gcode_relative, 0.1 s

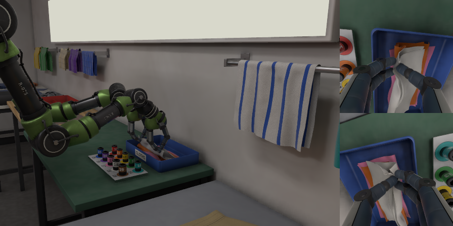R 643 -160 78, 14 -1 -99, -98 11 -14, 0, tips 0 -7 145, 12 5 147, -12 2 146. L 650 24 72, 14 0 -99, 99 0 14, 0, tips 0 8 143, 12 -8 145, -12 -8 145. Base. Camera 23 -1210 487, 53 82 -21, 84 -54 0

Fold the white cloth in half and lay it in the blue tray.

T1 G91 G1 X-4.5 Y-0.3 Z0.6 A0.0 B0.3 C0.0 S0.0
T2 G91 G1 X-4.6 Y0.2 Z0.3 A0.0 B0.3 C0.0 S0.1
